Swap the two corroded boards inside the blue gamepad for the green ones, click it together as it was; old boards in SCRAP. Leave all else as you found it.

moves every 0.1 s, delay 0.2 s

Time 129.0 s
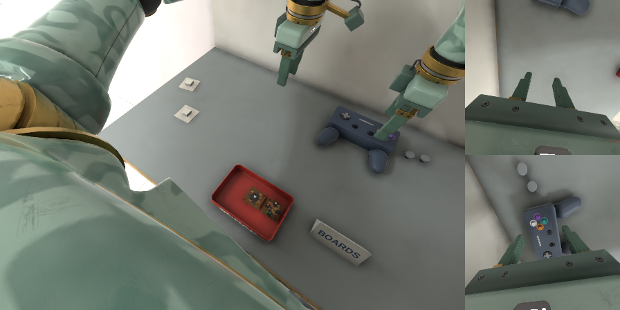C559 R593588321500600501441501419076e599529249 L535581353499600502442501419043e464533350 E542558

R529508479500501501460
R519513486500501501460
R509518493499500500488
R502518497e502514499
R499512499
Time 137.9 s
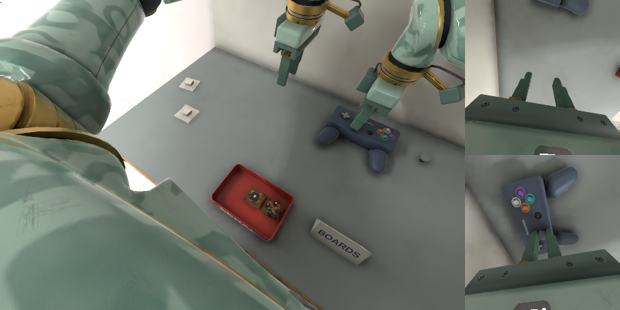C559 R577592329499600500442500419017e589533258 L535581353499600502442501419043e464533351 E542558

R499513500
R501501501500500500500
hold
hold
hold
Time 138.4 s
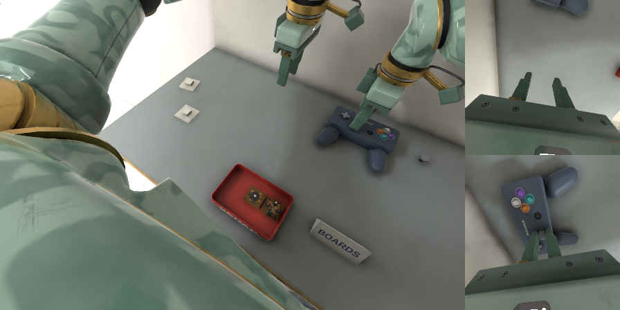C559 R577592329499600500442500419017e588532257 L535581353499600502442501419043e464533350 E542558

hold
hold
R499499499
R499498499
hold
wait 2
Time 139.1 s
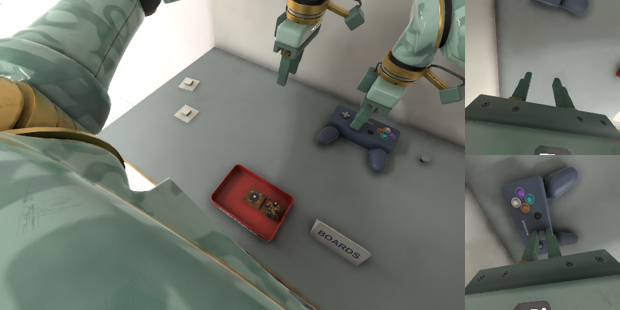C559 R577592329499600500442500419017e588532257 L535581353499600502442501419043e463533350 E542558

hold
hold
R500500500
R500501499500500500514
R500501499
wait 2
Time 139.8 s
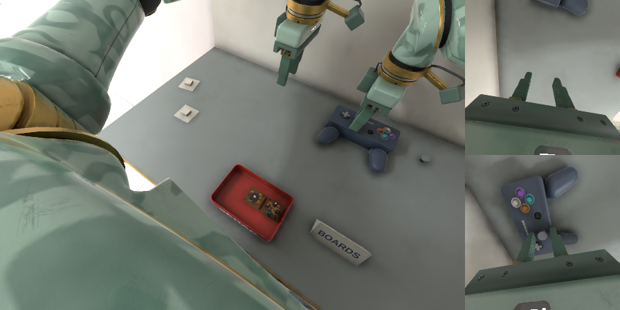C559 R577592329499600500442499419031e588533257 L535581353499600502442501419043e464533350 E542558

R500498499
R502488498
R507478496
R522482488
R537494479500501500500
R546502474
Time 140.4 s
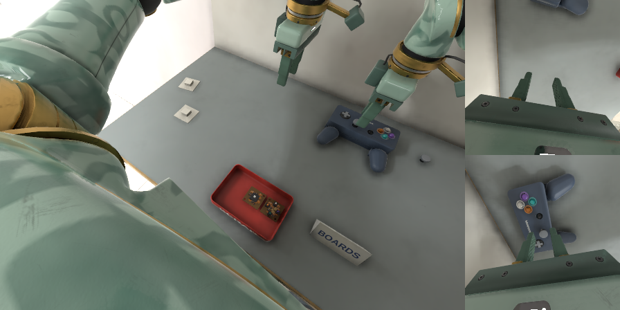C559 R581586327499600500442500419031e591529255 L535581353499600502442501419043e464533350 E542558

R548504473500501500497
R548505473
R547505474499501499500
R538508479
R528512485
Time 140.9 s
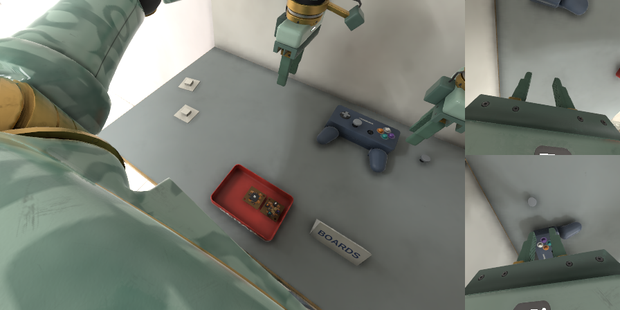C559 R606588314499600500440500420028e606529241 L535581353499600502442501419043e463533350 E542558

R514518491
R505520496
R500514499
hold
hold
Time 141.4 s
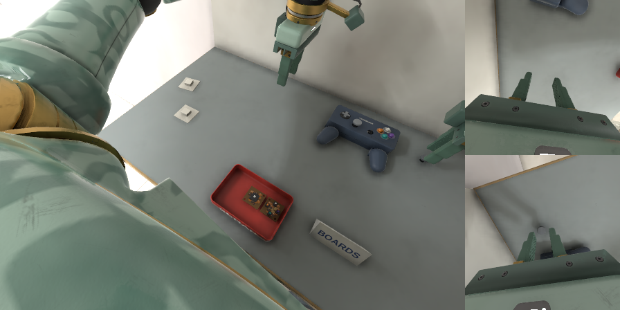C559 R613596309500600500440500420028e609533237 L535581353499600502442501419043e463533350 E542558

hold
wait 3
R500504500
R500508500501501500500
R500509499
R500507499
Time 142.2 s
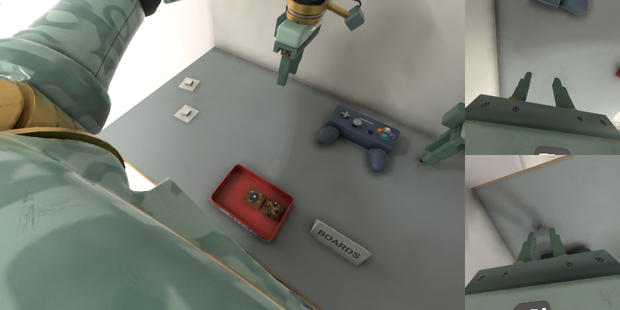C559 R613598310500600500440500420028e609534238 L535581353499600502442501419043e464533350 E542558

hold
hold
hold
R500500500500500500473
hold
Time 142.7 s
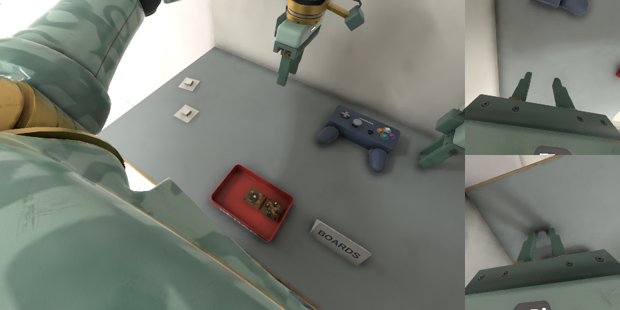C559 R613600309500600501439500420028e610535237 L535581353499600502442501419043e463533350 E542558

hold
hold
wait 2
R500488499
R499477499
R497468501
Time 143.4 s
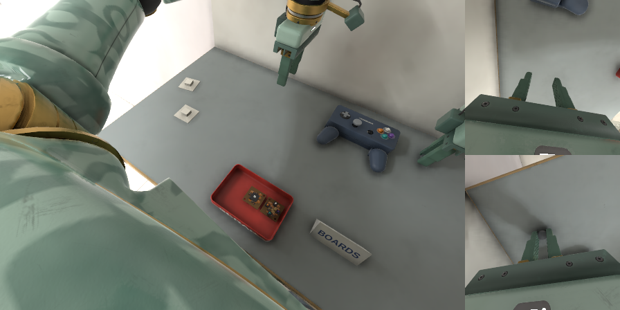C559 R613599309500600501439500420017e609534237 L535581353499600502442501419043e463533350 E542558

R492469503
R479476510500499500500
R465487516
R457494520499499501500
R455496520499499501500
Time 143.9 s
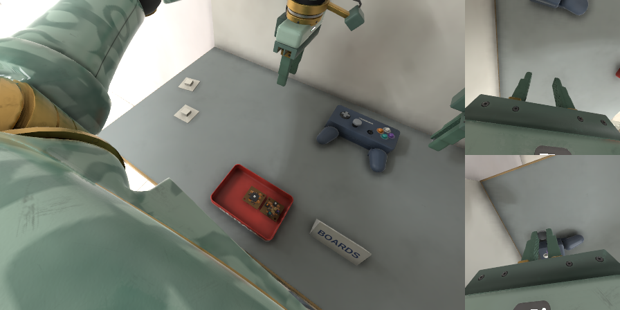C559 R605586313500600501440500420017e606527241 L535581353499600502442501419043e463533350 E542558

R457496519500499501500
R461497517
R473504512501499500500
R484510507500499500500
R494509503
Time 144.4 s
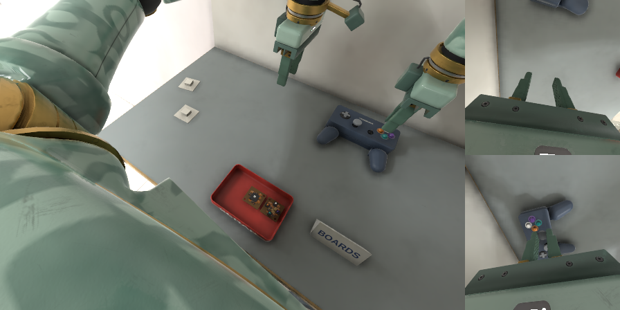C559 R585586322499600500441499419017e596527251 L535581353499600502442501419043e464533350 E542558

hold
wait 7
R500499499
hold
hold
hold
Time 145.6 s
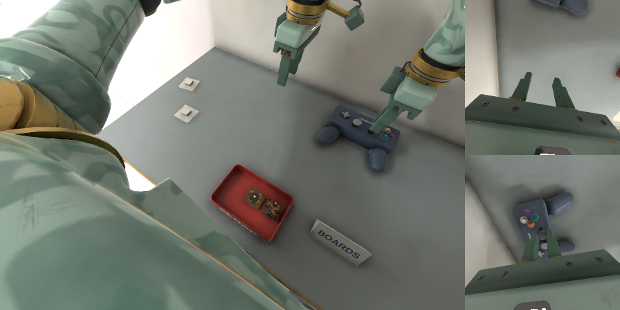C559 R584588323498600500442499419017e595528252 L535581353499600502442501419043e464533350 E542558

R500503500
R500506501501500499500
R500508501
R500507500
R500506500
R500507499
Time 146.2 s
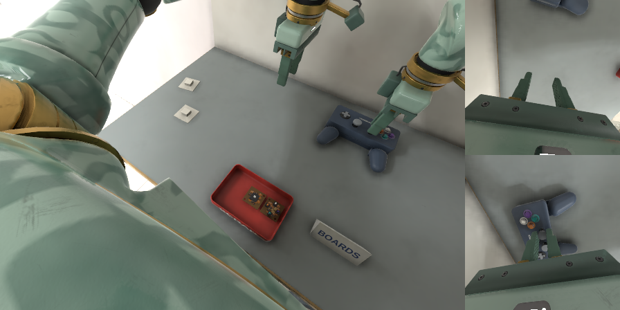C559 R584591324499600500442500419017e595530252 L535581353499600502442501419043e464533350 E542558

R500507499
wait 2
R500505499
R500509499
R500512499e501511501
R500514499
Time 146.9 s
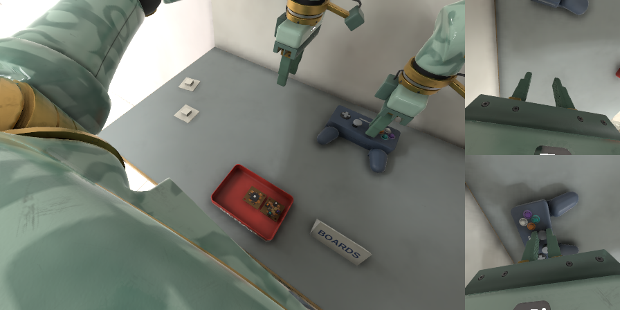C559 R584592324499600501442500419017e595531252 L535581353499600502442501419043e464533351 E542558

R500511499
R500507499
R500503499
R500499499
R500498499
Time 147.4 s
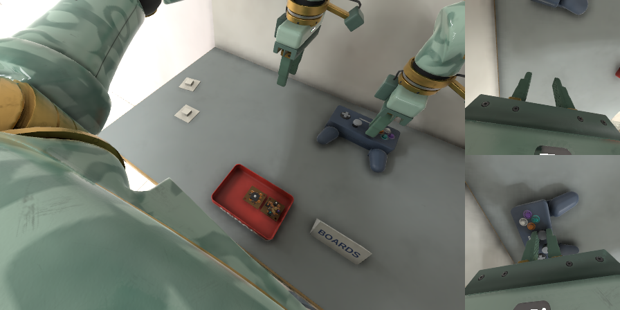C559 R584592324499600501442500419017e596532252 L535581353499600502442501419043e464533351 E542558

hold
hold
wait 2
R499500500
R499501500500500500514
hold
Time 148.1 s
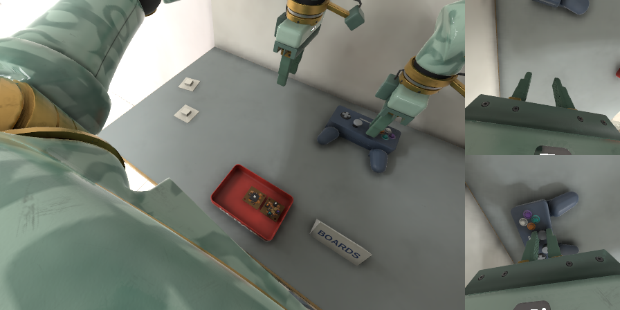C559 R584592324499600500442500419017e595532252 L535581353499600502442501419043e463533350 E542558

hold
hold
R500498499
R501487498
R502476496
R508471487
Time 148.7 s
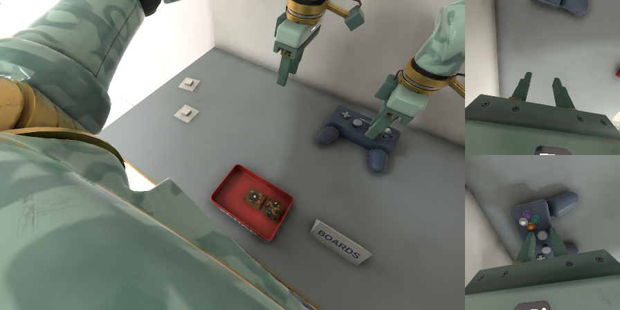C559 R584590323499600500442500419031e595531252 L535581353499600502442501419043e463533350 E542558

R516473476
R524477465
R528481459
R529483457
R528484458
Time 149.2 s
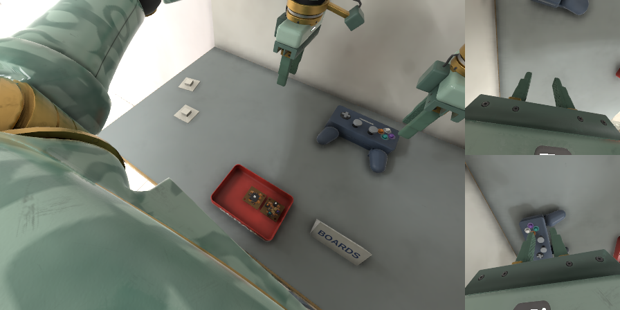C559 R593578310499600501442500419031e606522239 L535581353499600502442501419043e463533350 E542558

R523486464
R518489473499501501500
R510495485
R503498494499500500500
hold
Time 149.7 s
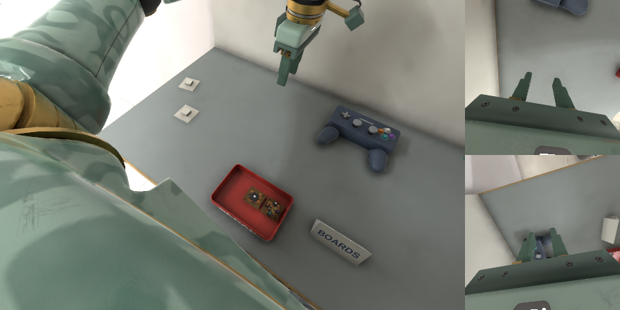C559 R604572295499600501441500419031e615518223 L535581353499600502442501419043e463533350 E542558

hold
hold
R500500500
hold
hold
hold
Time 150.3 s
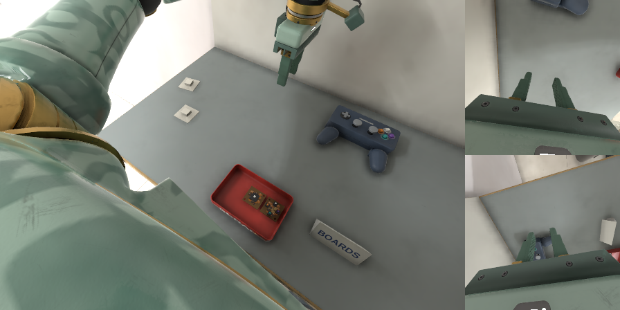C559 R604572295499600500441500419031e615518223 L535581353499600502442501419043e463533350 E542558

hold
hold
hold
hold
hold
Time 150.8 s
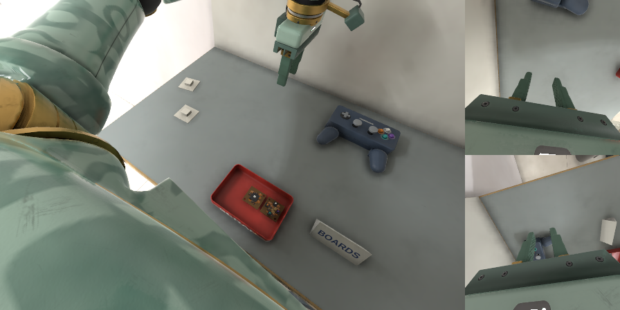C559 R604572295499600500441499419031e615518223 L535581353499600502442501419043e463533350 E542558

hold
hold
hold
hold
hold
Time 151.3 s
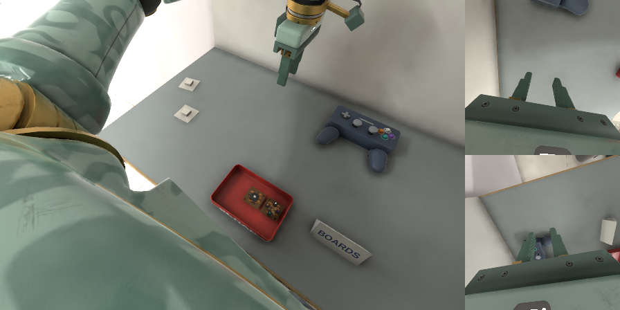C559 R604572295499600500441499419031e615518223 L535581353499600502442501419043e464533350 E542558

done
